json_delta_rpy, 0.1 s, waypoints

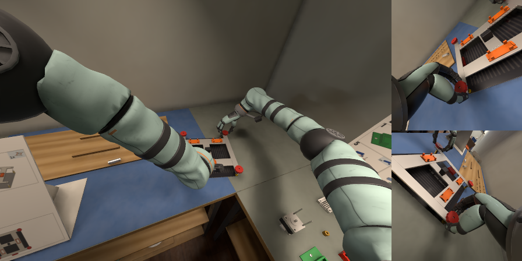R 631 -284 48, 0 0 -100, 11 99 0, 27, tips 13 20 105, 20 59 106, 6 60 106. L 448 -51 48, 0 0 -100, -97 -25 0, 27, tips 13 -19 105, 20 -59 106, 5 -59 105. Base. Head -12 30. Camera 192 -21 483, 72 -18 -67, -20 -98 4

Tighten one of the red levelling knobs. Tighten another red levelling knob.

{"right": {"position": {"x": -0.8, "y": 0.0, "z": -0.9}, "rotation": {"roll": 0.1, "pitch": 0.1, "yaw": -9.3}, "grip": 0.12, "thumb": {"thumb_x": 0.9, "thumb_y": 13.5, "thumb_z": -3.8}, "index": {"index_x": -0.9, "index_y": -6.8, "index_z": -2.4}, "middle": {"middle_x": 0.0, "middle_y": -6.7, "middle_z": -3.4}}, "left": {"position": {"x": 0.0, "y": 0.5, "z": 0.2}, "rotation": {"roll": 0.0, "pitch": -0.2, "yaw": -9.5}, "grip": 0.13, "thumb": {"thumb_x": 0.1, "thumb_y": -12.7, "thumb_z": -3.5}, "index": {"index_x": -0.5, "index_y": 5.5, "index_z": -1.5}, "middle": {"middle_x": 0.0, "middle_y": 5.0, "middle_z": -1.9}}, "head": {"pan": -0.4, "tilt": -0.2}}
